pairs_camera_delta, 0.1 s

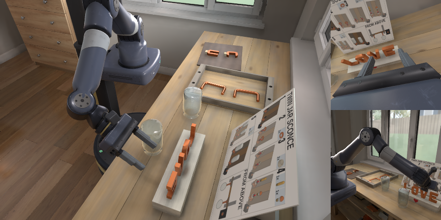R -54 126 628, 77 62 15, -37 62 -70, 70. Base. Camera 695, -1 -75 -66

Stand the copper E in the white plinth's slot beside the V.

done
